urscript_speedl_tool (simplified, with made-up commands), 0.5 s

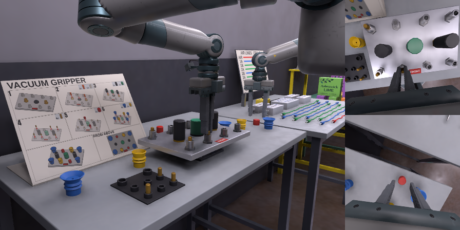R 411 286 1346, 0 100 0, 86 0 -50, 52. L 109 236 875, 0 100 -1, 67 0 74, 10. Base. Camera 340, 0 21 98, 100 0 0

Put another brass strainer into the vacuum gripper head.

right: speedl(in_tool([0.000, 0.000, 0.000, 0.00, 0.00, 0.00]), a=5)
right: rq_move(151)
left: speedl(in_tool([0.001, 0.001, 0.002, 0.00, 0.00, 0.02]), a=5)
left: rq_move(203)
set_base([0.000, 0.000, 0.000])
